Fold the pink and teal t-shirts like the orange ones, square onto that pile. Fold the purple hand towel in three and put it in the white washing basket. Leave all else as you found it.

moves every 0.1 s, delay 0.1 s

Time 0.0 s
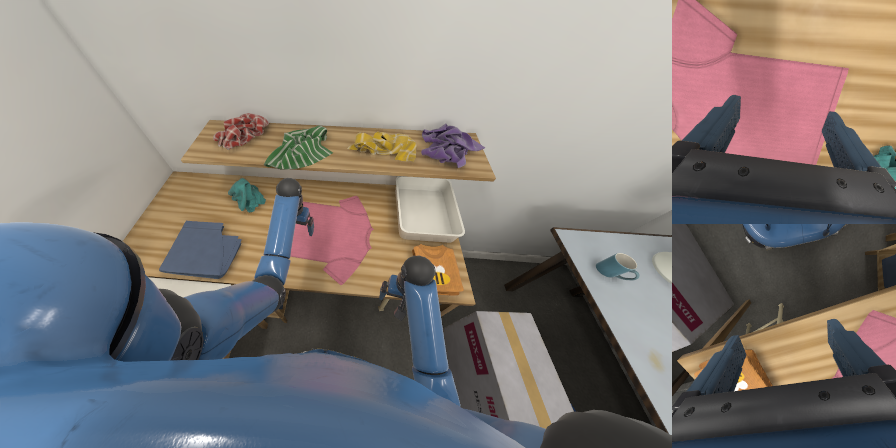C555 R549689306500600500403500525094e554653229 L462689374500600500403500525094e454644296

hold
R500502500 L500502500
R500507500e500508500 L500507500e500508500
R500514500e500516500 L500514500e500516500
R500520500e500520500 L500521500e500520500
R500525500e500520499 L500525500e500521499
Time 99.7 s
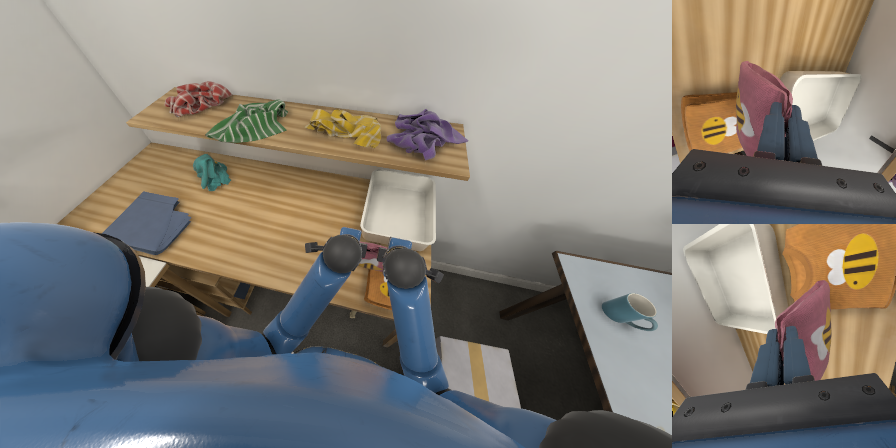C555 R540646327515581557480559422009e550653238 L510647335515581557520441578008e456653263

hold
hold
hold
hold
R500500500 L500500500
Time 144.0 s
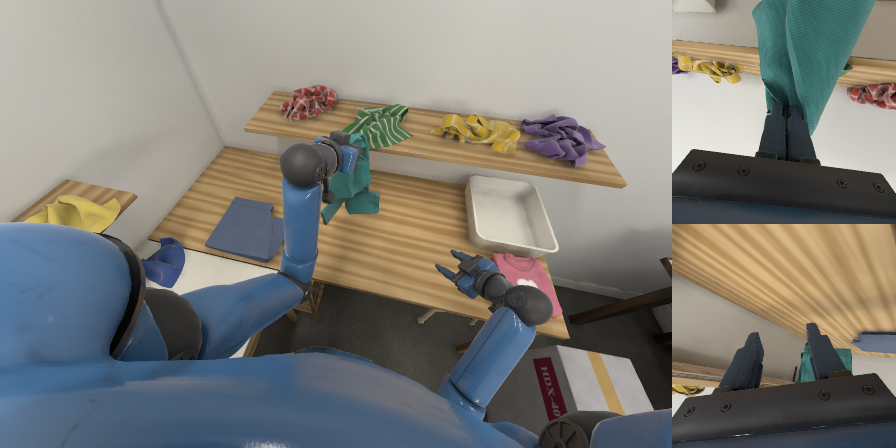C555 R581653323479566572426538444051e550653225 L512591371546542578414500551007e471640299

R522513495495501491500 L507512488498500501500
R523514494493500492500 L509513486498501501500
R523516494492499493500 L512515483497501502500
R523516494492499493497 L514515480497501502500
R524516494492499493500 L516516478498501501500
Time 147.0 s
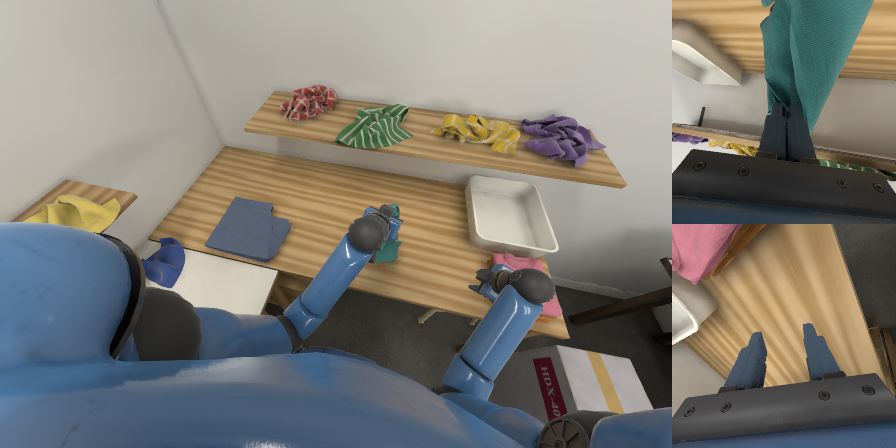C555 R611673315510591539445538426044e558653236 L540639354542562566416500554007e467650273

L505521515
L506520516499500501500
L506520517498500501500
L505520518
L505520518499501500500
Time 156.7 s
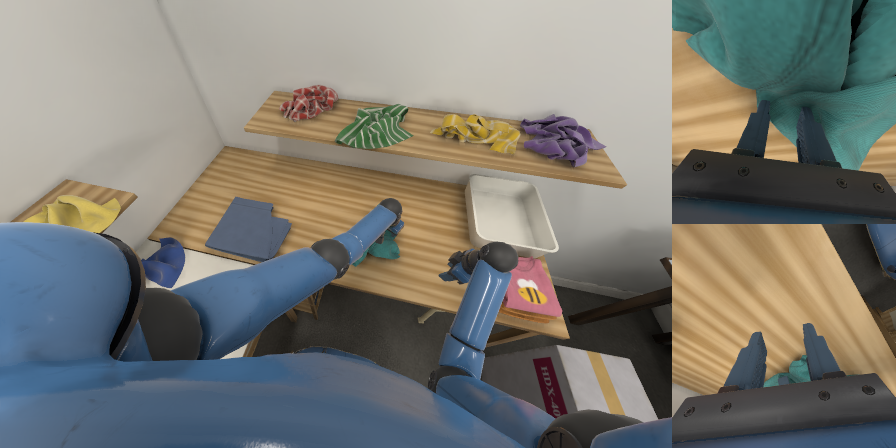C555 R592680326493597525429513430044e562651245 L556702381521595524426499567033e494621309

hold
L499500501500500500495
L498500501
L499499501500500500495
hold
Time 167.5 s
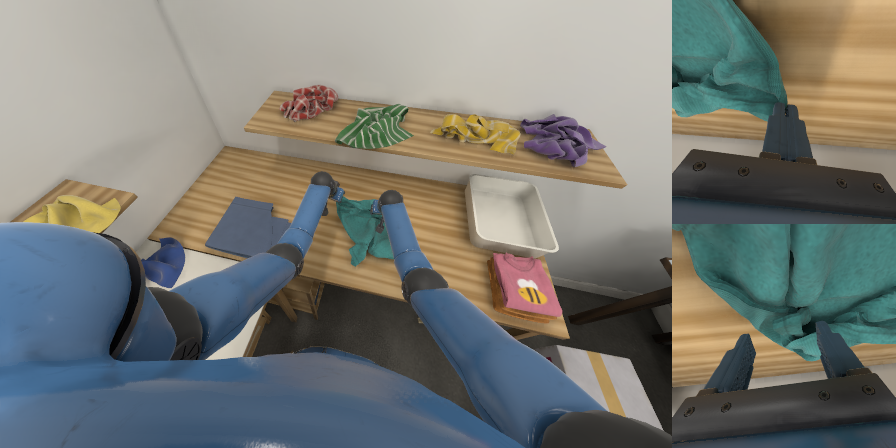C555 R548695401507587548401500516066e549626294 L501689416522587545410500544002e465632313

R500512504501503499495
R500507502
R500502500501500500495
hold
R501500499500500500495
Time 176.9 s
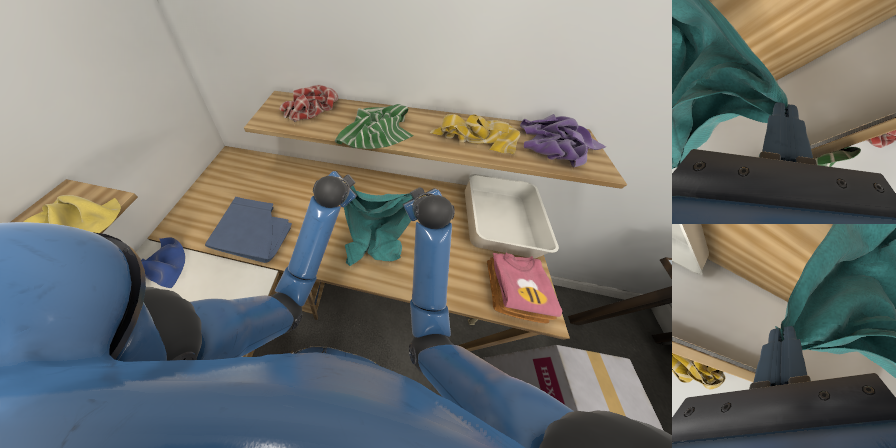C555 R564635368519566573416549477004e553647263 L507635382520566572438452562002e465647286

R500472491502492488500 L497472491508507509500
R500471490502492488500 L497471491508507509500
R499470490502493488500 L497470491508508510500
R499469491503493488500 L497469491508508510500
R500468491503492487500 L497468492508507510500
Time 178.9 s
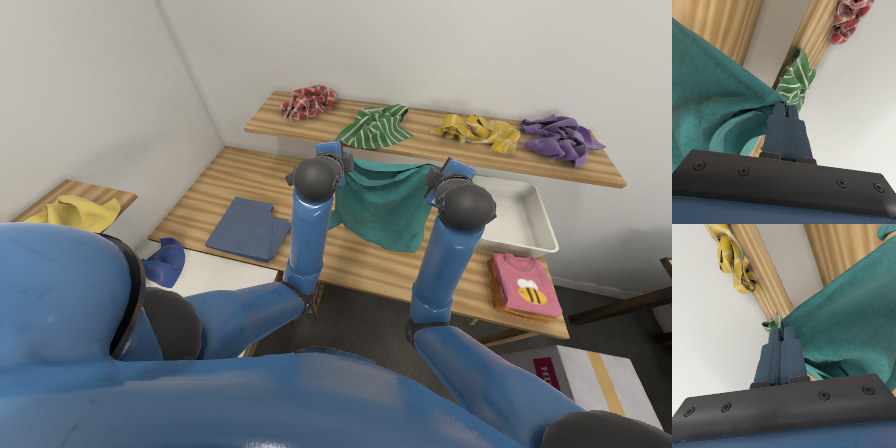C555 R563596356522547586464585463004e551642273 L503596372522547586487415550002e473642294

L500499499 B489500500
B474500500
B459500500
B449500499
B445500499
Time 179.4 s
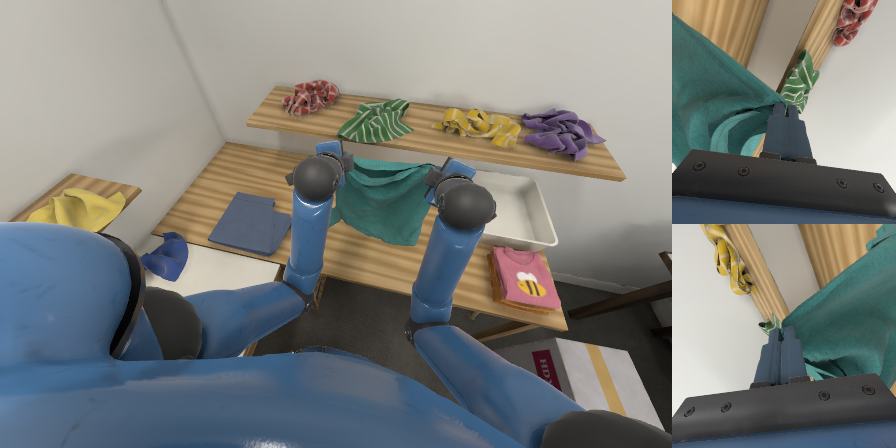C555 R563597356522547585464585462004e550642268 L503597371522547585487415551002e471642289

B447500500
B454500500
B465500500
B480500500
hold
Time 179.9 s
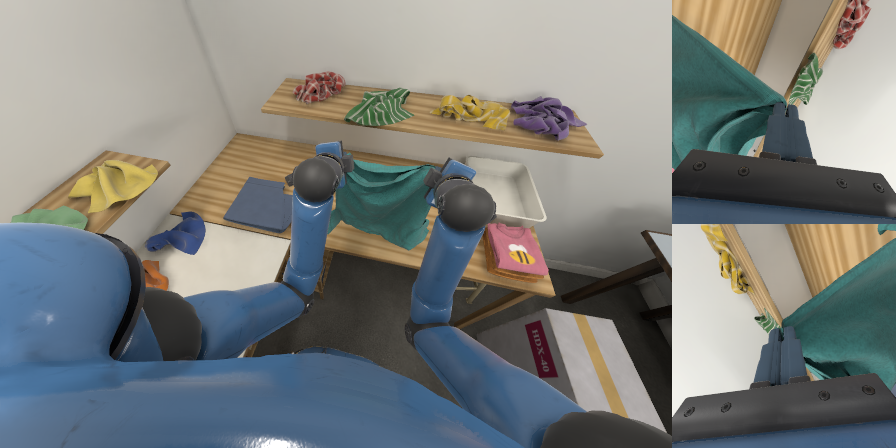C554 R563596356522546586464586463004e552642274 L503596372522546586486414550002e473642295

hold
B500500500
hold
R504501496500499499500 L503501496500500501500
R512504493499499498500 L510504493500501502500
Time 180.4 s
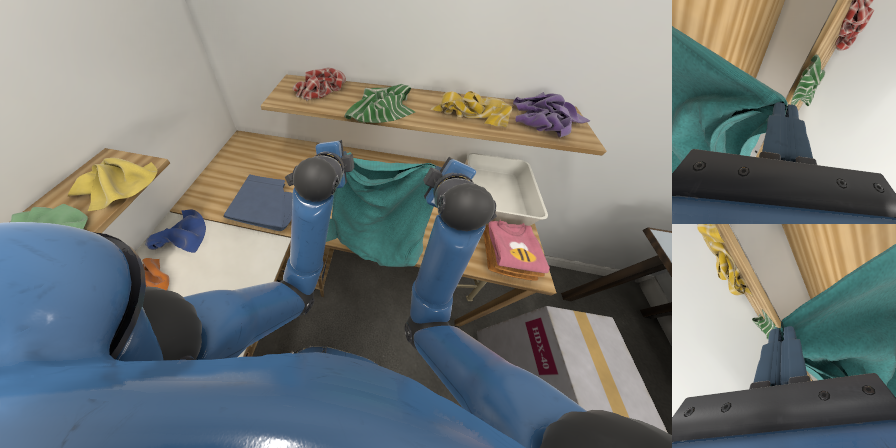C555 R563597356522547585464585462004e551642272 L503597371522547585487415551002e472642292

R519508495498499498500 L515508496500502503500
R521510498497498497500 L517510500499502504500
R521511499497498497500 L517512501499502504500
R520511499497498497500 L516511499499502503500
R514507498 L511507498499501502500
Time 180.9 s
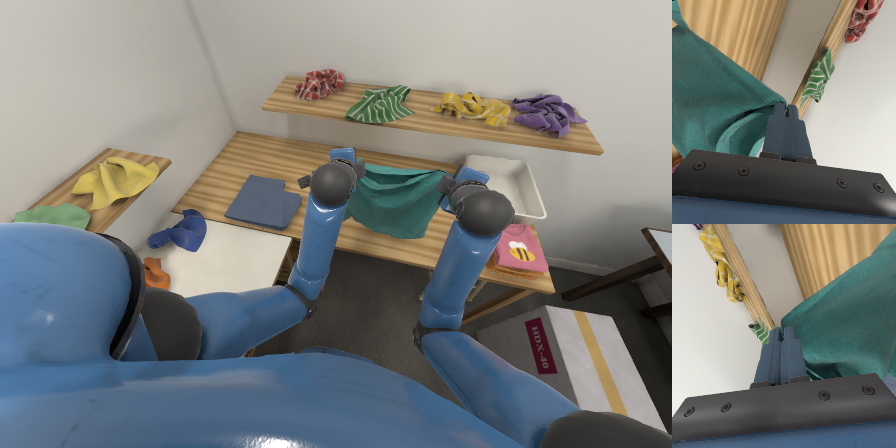C555 R572601355522549584469585458004e556644270 L510601371522549584493415552002e475642291

R505502497 L504502498
hold
hold
hold
L500500500
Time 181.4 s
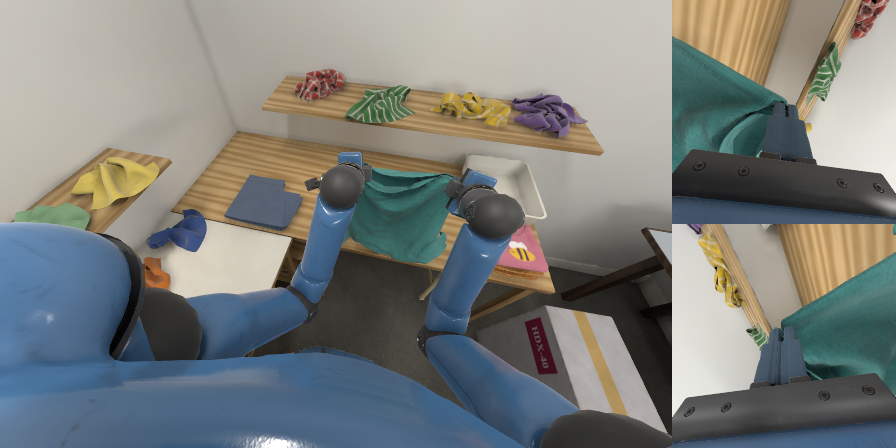C555 R576603354522550584470585456004e559644268 L514603370522550584495415552002e476643290

hold
hold
hold
hold
hold
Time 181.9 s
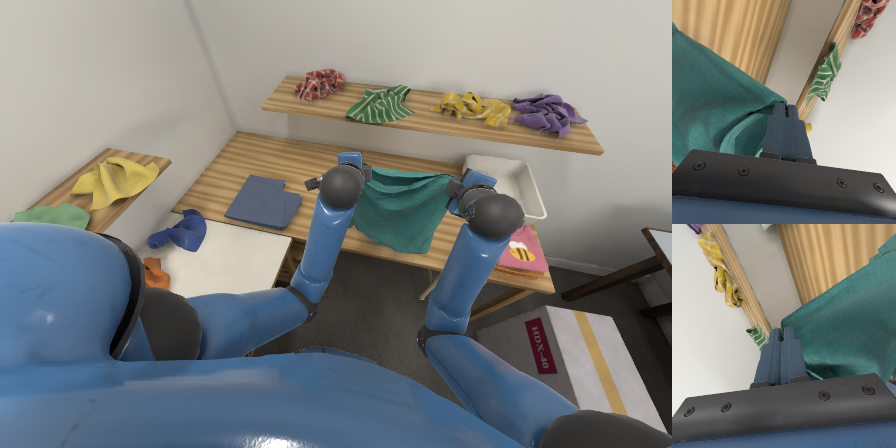C555 R576603354522550584470585456004e558644268 L513603370522550584495415552002e476643290

hold
hold
hold
hold
hold
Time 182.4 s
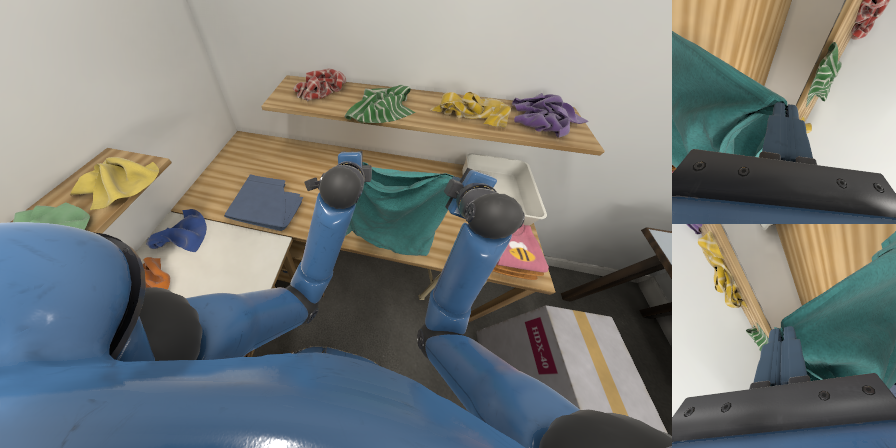C555 R576603354522550584470585456004e558644268 L513603370522550584495415552002e476643290

hold
hold
hold
hold
hold
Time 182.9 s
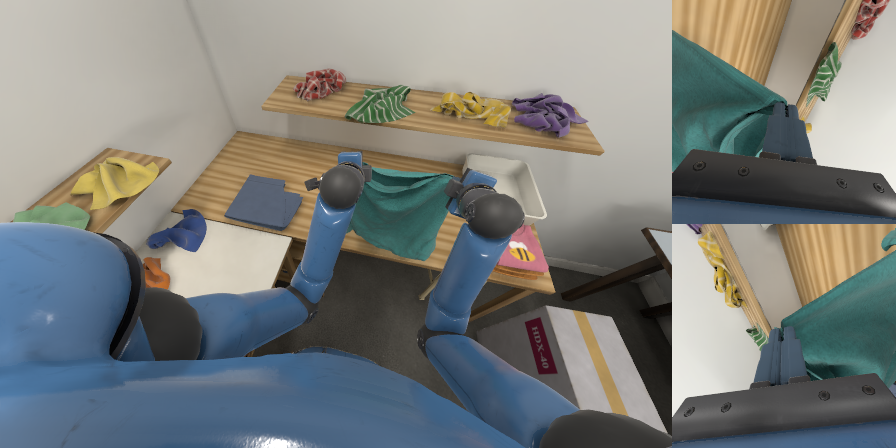C555 R576603354522550584470585456004e558644268 L513603370522550584495415552002e476643290

hold
hold
hold
hold
hold
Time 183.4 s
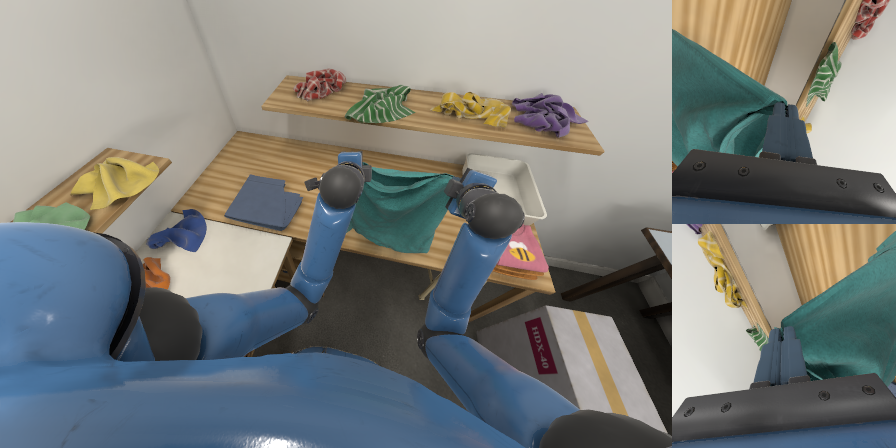C555 R576603354522550584470585456004e558644268 L513603370522550584495415552002e476643290

hold
hold
hold
hold
hold
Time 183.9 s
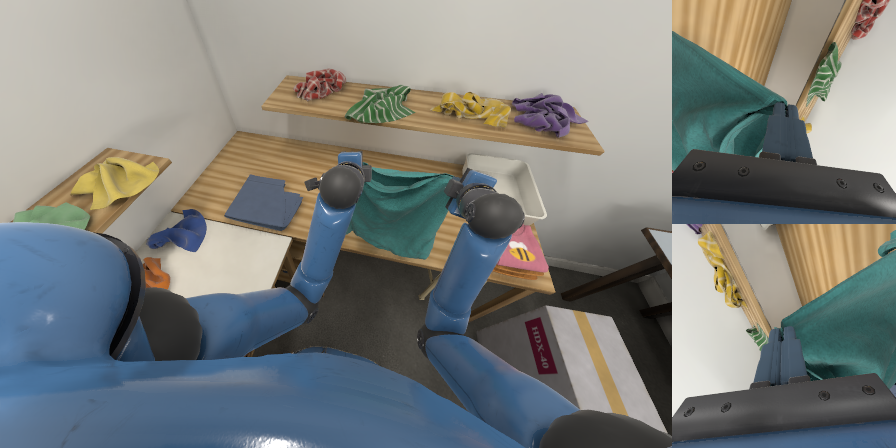C555 R576603354522550584470585456004e558644268 L513603370522550584495415552002e476643290

hold
hold
hold
hold
hold
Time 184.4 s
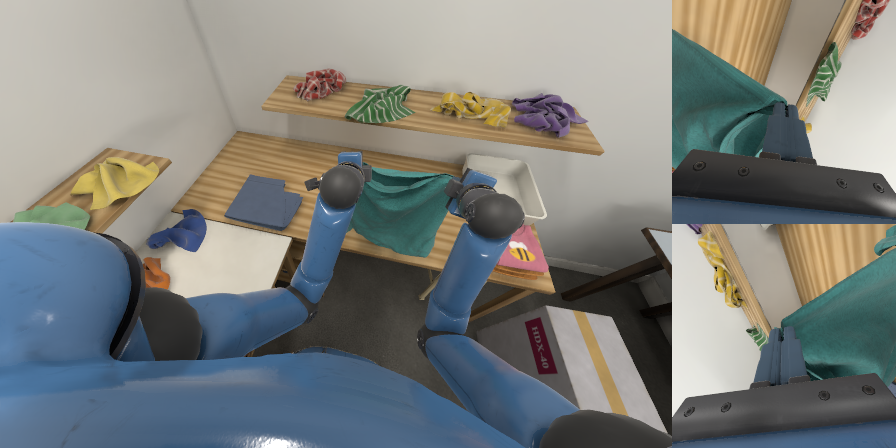C555 R576603354522550584470585456004e558644268 L513603370522550584495415552002e476643290

hold
hold
hold
hold
hold
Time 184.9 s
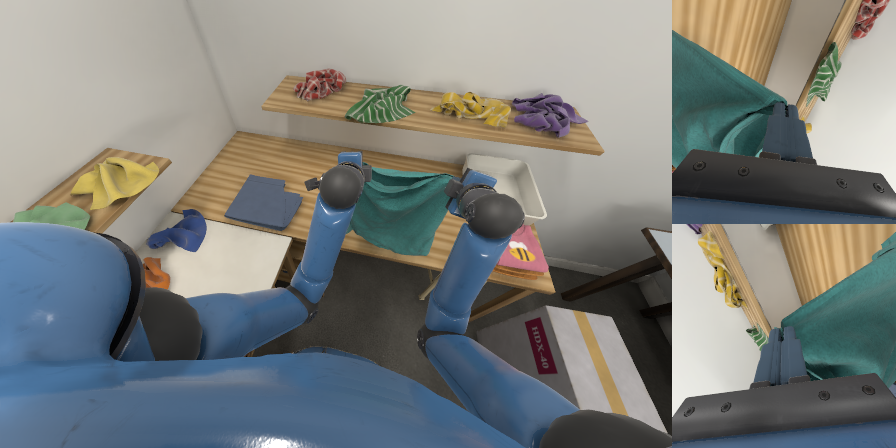C555 R576603354522550584470585456004e558644268 L513603370522550584495415552002e476643290

hold
hold
hold
hold
hold
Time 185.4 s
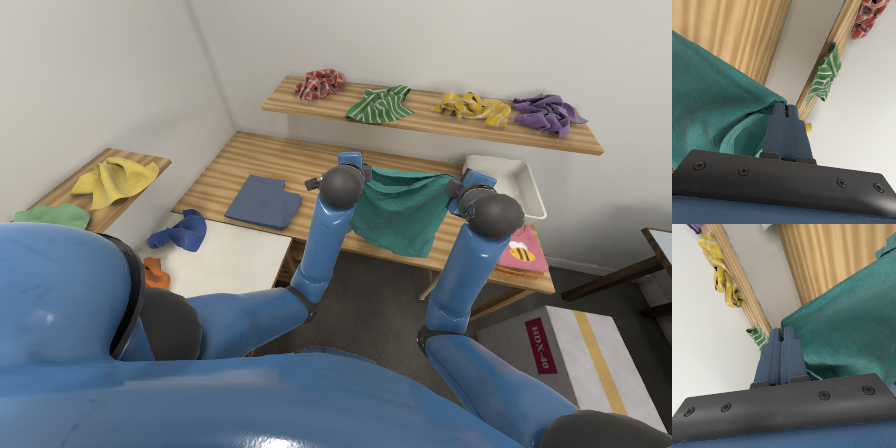C555 R576603354522550584470585456004e558644268 L513603370522550584495415552002e476643290

hold
hold
hold
hold
hold
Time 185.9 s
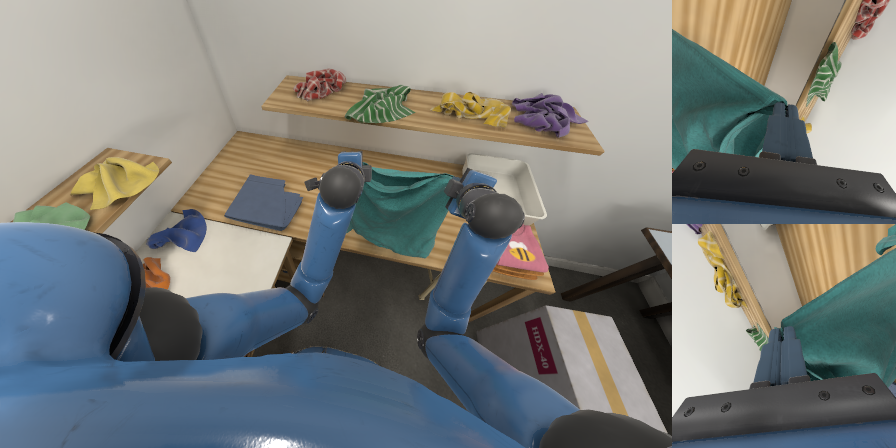C555 R576603354522550584470585456004e558644268 L513603370522550584495415552002e476643290

hold
hold
hold
hold
hold
hold
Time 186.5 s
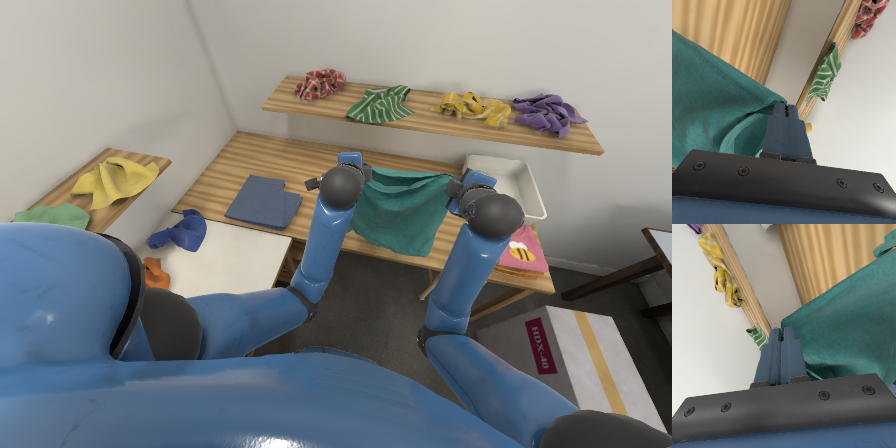C555 R576603354522550584470585456004e558644268 L513603370522550584495415552002e476643290

hold
hold
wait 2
R499505502499499499500 L499506502500501502500
R499511504498498498500 L498512504499501503500
R498514505497498498500 L497514505498501503500
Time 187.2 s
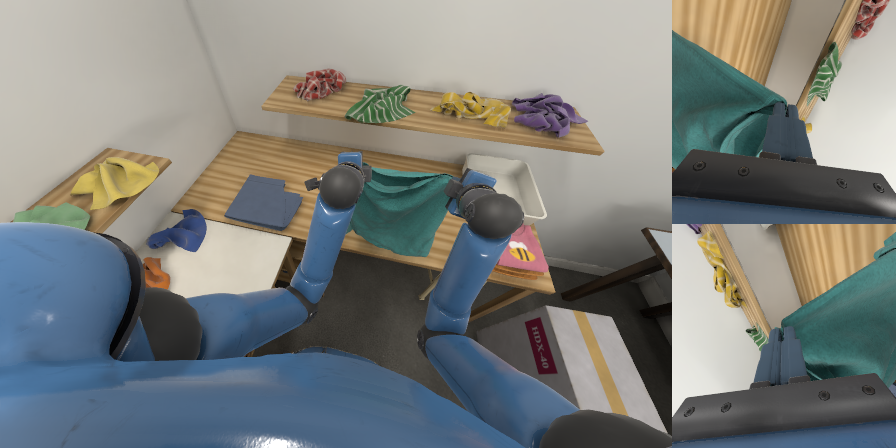C555 R576604355522551583471585456004e558645268 L513604371521551584496415552002e475643289

R496513506 L496512506499501502500
R494513507498499499500 L495512507499501502500
R493512508498499499500 L493512508498501502500
R491511509498499499500 L491511509
R489511510498499500500 L489511510499501501500
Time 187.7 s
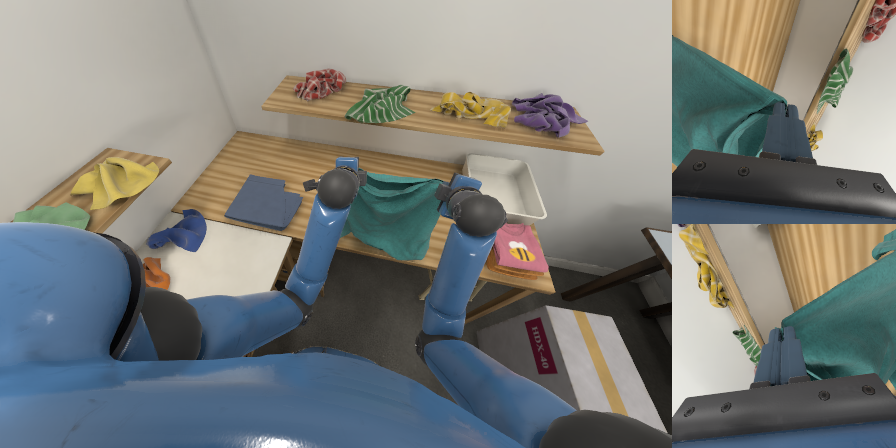C555 R573612359521554581475583451004e556646266 L510612375521554581501417555002e471645288

R488511511498500500500 L488512511499501502500
R488511512498500499500 L488511512499501501500
R489512512498499499500 L489512512498500501500
R490512512 L490512513498500502500
R493513513499499500500 L492513513499501502500
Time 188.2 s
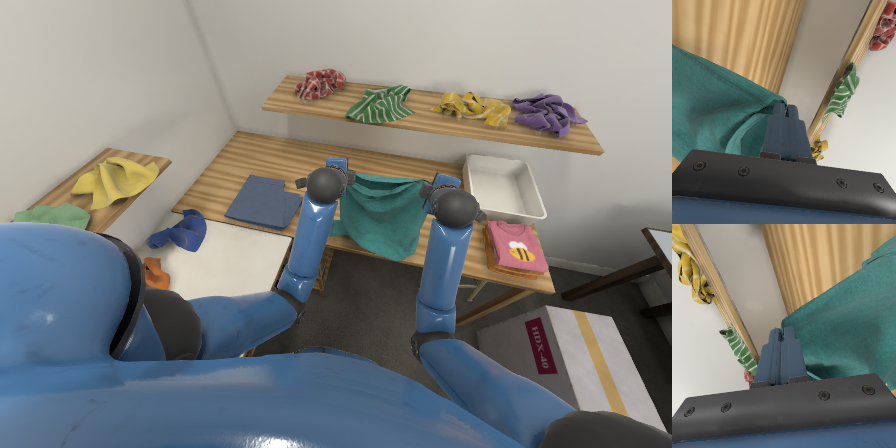C555 R567618365521557579476582448004e554646266 L505618381520557580504418557002e467645289

R494514514498499500500 L494514514499501501500
R494515515498499499500 L495515515499501501500
R495515516498499499500 L494515516499500501500
R496515517 L495515516499500501500
R497515517498500500500 L497515517499501502500
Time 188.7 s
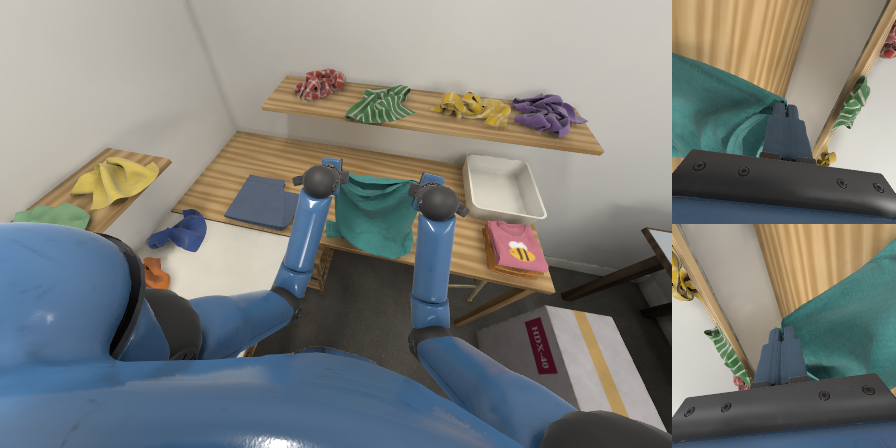C555 R564627374520560578477580444004e553645268 L501627390520559578506420559002e464645290

R499515515498499500500 L499515516498501502500
R500515514498499499500 L500515514
R502514513 L502513513499501501500
R503513512 L504512512
R505512512499499500500 L505512512
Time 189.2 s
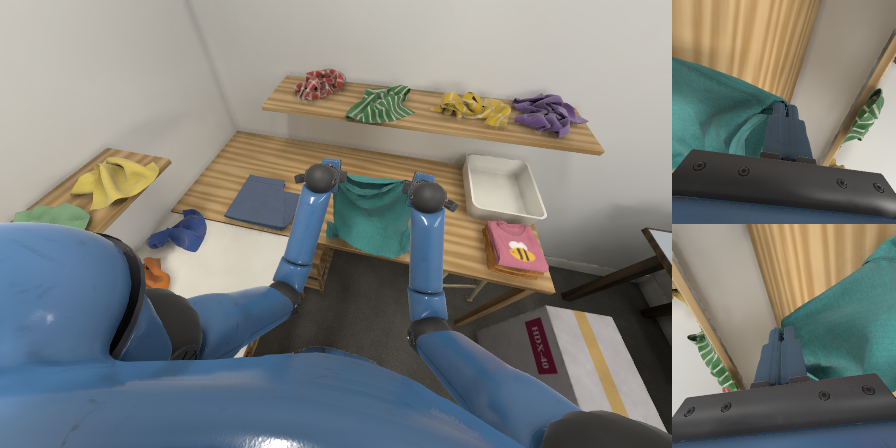C555 R564636382520562576479578442004e553643271 L501635399520562576510422561002e464644293

R506512512 L505513511499500501500
R506512511499499499500 L506513511
R506513510 L507512511500501501500
R507512510499500500500 L508511510500501501500
R509511509499500500500 L508511509499501501500
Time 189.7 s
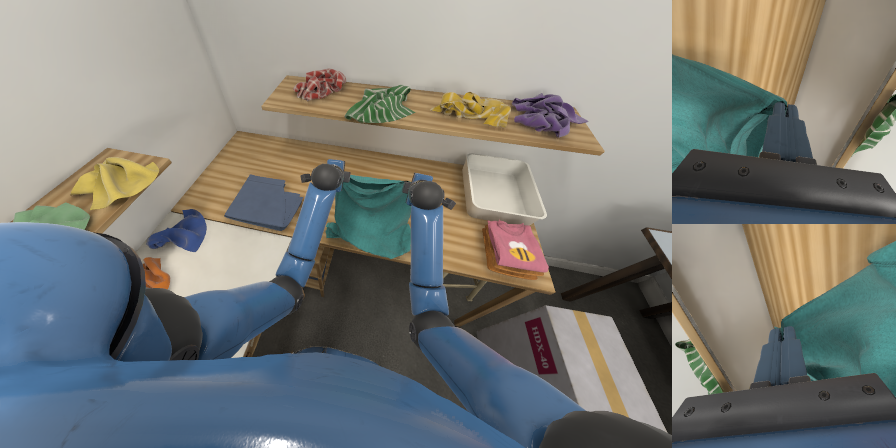C555 R567643389519563575480577440004e554642274 L504643405519563575511423562002e466642296

R511510509499499499500 L510511508
R511510508499499499500 L511510508499500501500
R507506504 L507506505
R502501501
hold
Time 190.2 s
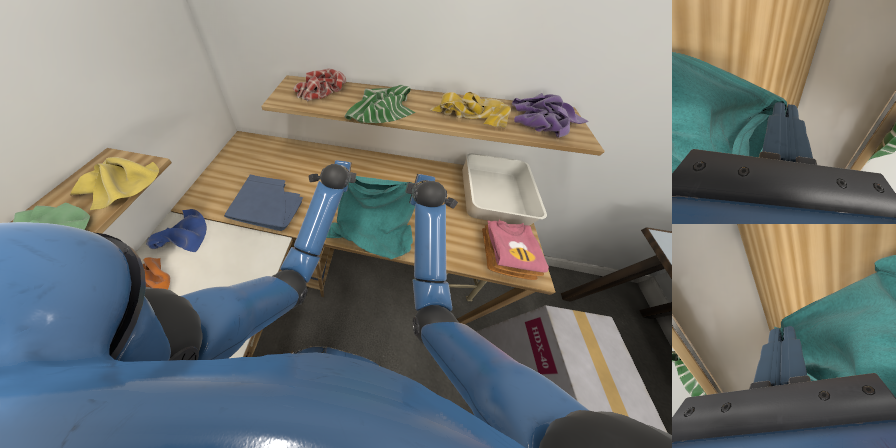C555 R571648393519564574481577439004e556641275 L509648409518565574513424563002e468641298

hold
hold
hold
hold
hold
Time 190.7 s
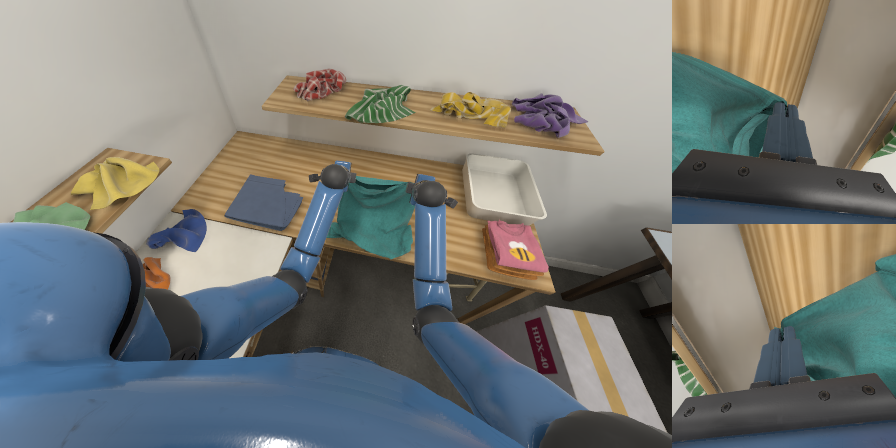C555 R571647393519564574481577439004e556641276 L509648409519565574513424563002e468641298

hold
R499489495501500500500 L499489495502501500500
R499479490502500500500 L499479490503501499500
R499475488503500499500 L499475488503500499500
R500475488503500499500 L500475488503500499500
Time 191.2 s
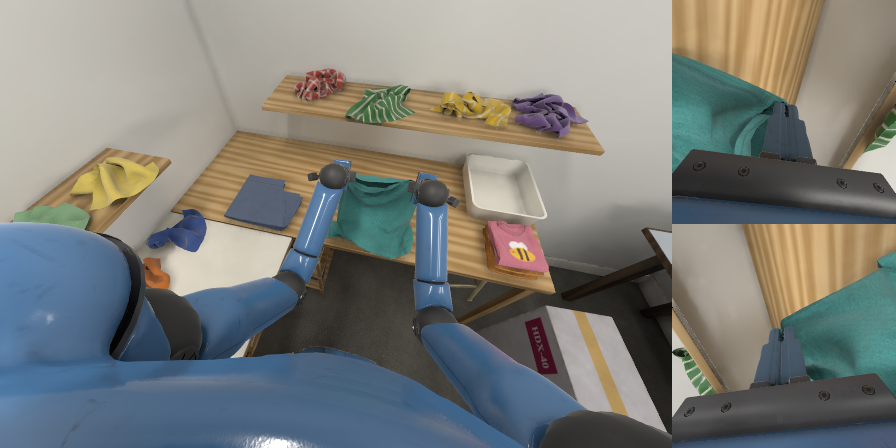C555 R571643391519563575481578440004e556641274 L509643407520563575513422561002e468642297

R500475488502500499500 L500475488503500499500
R500475488502500499500 L500475488503500499500
R500475488503500499500 L500474488503500499500
R500474487503500499500 L500474487
R501473487503500500500 L500474486503500500500
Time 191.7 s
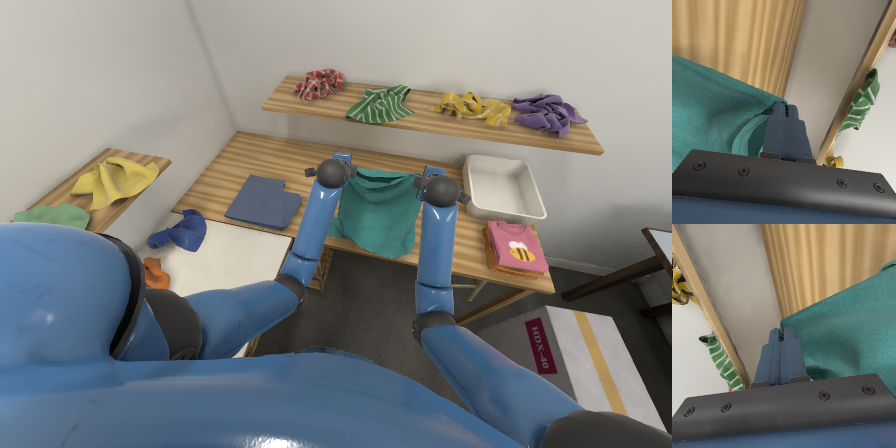C555 R571629384520559579482581444004e556642273 L509629400521558579511418557002e468642295

R501473486503500500500 L500473486503500499500
R501473486503500499500 L500473486503500499500
R500473486503501499500 L500473486503500499500
R500473485503501499500 L500473485503500499500
R501473484503500499500 L501473484503500499500
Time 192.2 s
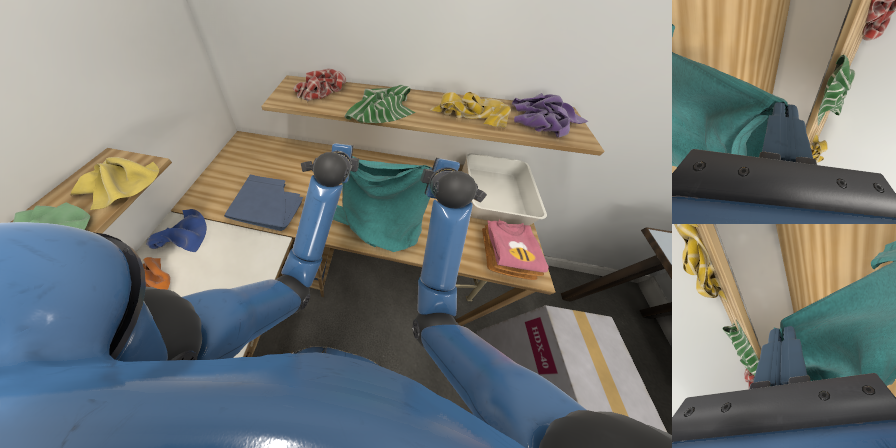C555 R571613376521553582483585450004e556641275 L508613392522553582510415552002e471641296

R502472483503500499500 L501472483504500500500
R502472482503500499500 L501472482504500500500
R502471482504500499500 L501471482503500499500
R502471483504500499500 L502471482503500499500
R502472483503500499500 L501472483503500499500
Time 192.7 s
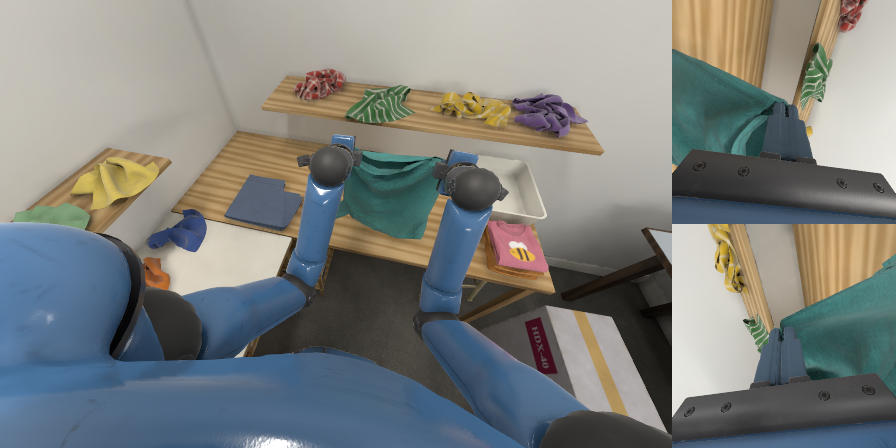C555 R572599367522548585484588455004e557640277 L509599383522547585509412547002e474640298

R502471484503500499500 L501472484503500499500
R503471485504500499500 L502472485504500499500
R503472486504500499500 L502471486504500499500
R503472487504500499500 L502471486504500499500
R503473488504500499500 L502474488504500499500
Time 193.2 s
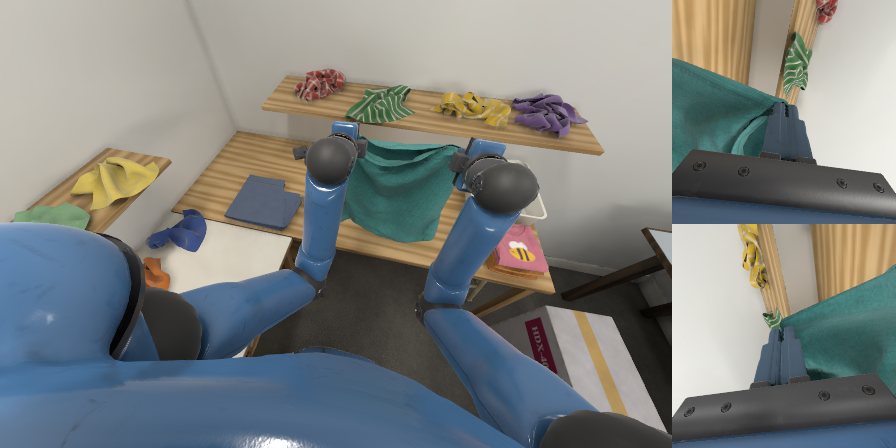C555 R573582357523541588486591461004e559634285 L510582373523540588507409540002e483633302

R502483492 L501484493503500500500
R500495498501500500500
hold
hold
hold
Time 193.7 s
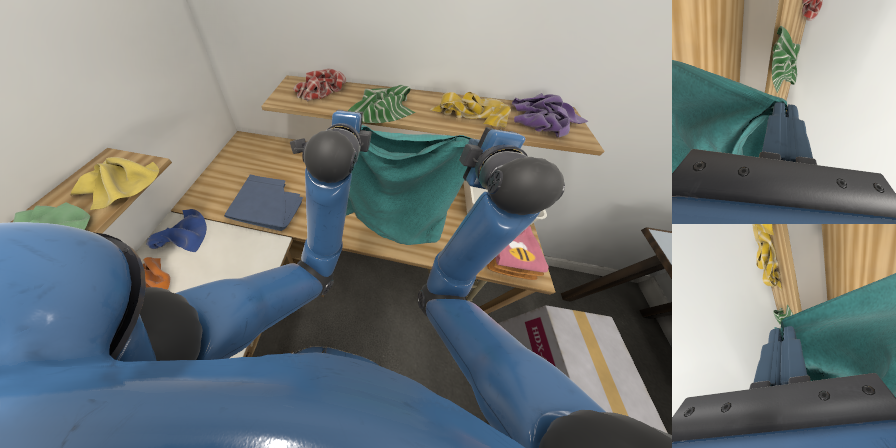C555 R574576355523538590487592464004e559632288 L510576371524537590506407537002e485632303

hold
hold
hold
hold
hold
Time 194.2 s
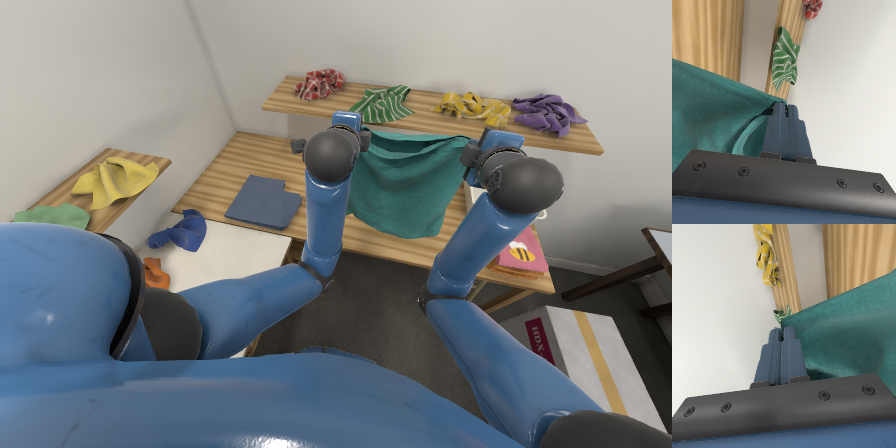C555 R574576355523538590487592464004e559632288 L510576371524537590506407537002e485632303

hold
hold
hold
hold
hold
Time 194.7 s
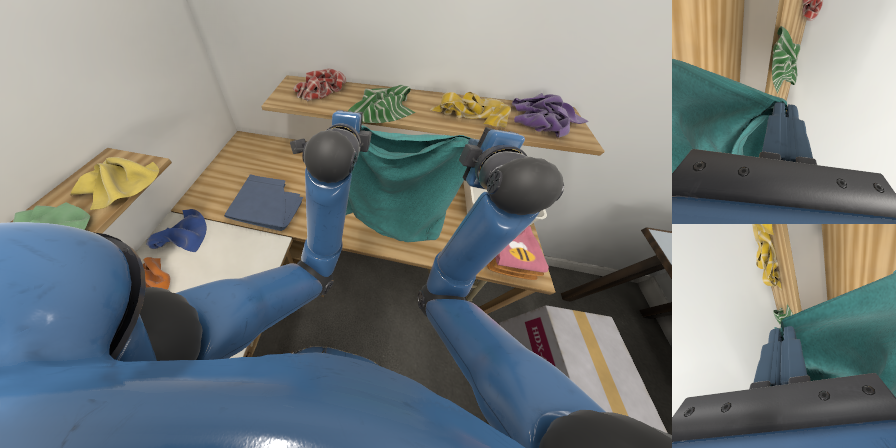C555 R574576355523538590487592464004e559632288 L510576371524537590506407537002e485632303

hold
hold
hold
hold
hold
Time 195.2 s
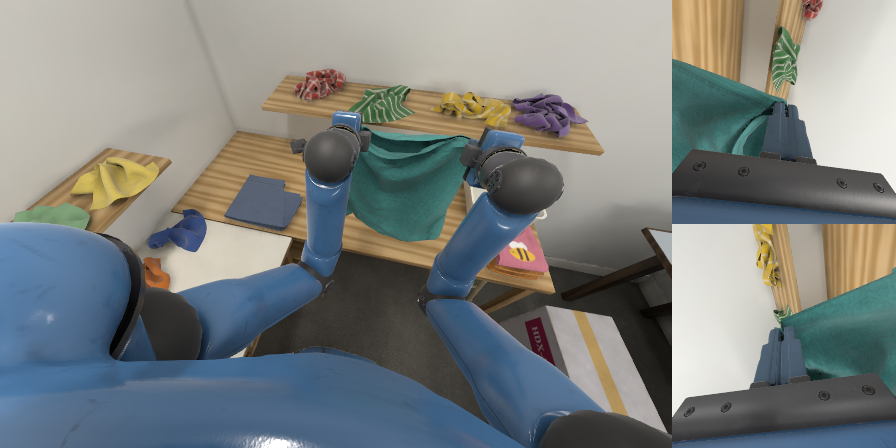C555 R574576355523538590487592464004e559632288 L510576371524537590506407537002e485632303

hold
hold
hold
hold
hold
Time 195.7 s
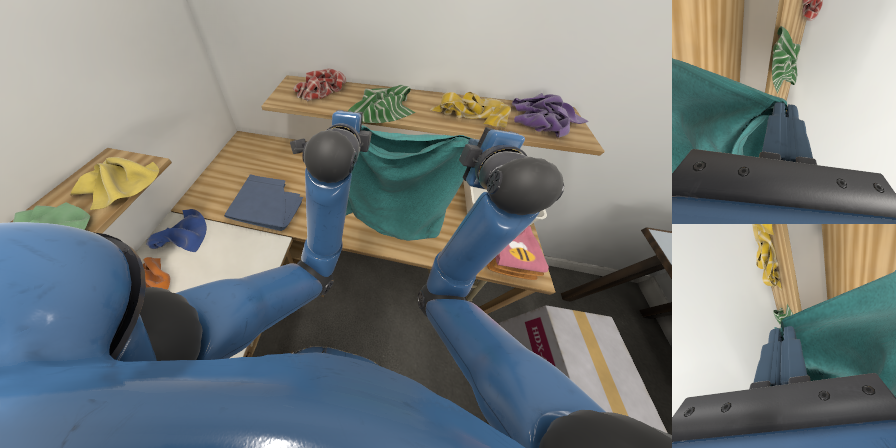C555 R574576355523538590487592464004e559632288 L510576371524537590506407537002e485632303

hold
hold
hold
hold
hold
